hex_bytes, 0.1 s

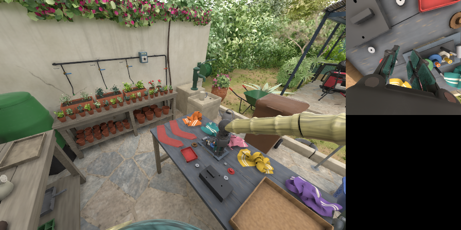R 321 676 538, 1 100 1, 10 -1 100, 31. Base. Camera 810, 0 56 83, 100 0 0

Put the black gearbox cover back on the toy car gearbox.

83E6DA83F7FB7FD9F4B9B800800800
